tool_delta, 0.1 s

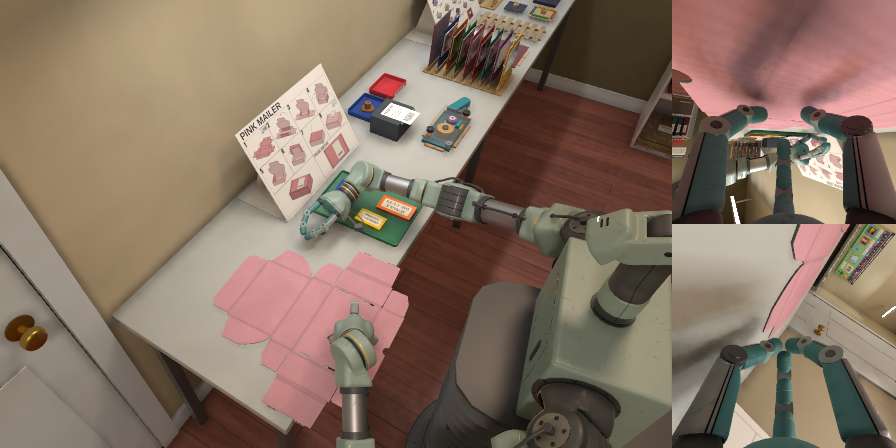R -81 1057 896, -69 31 -66, -22 -95 -21, 5, tips 0 -11 146, 9 5 146, -9 6 146. L 42 1071 621, 4 71 70, -88 35 -30, 44, tips 0 30 147, 26 -15 147, -26 -15 147. Base. Camera 1105, 0 75 66, 100 0 0

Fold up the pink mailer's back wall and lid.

R500500500500500500501t500499501i500500500m499499500 L508504508498496503499t500500500i501500500m499500500 B500500500
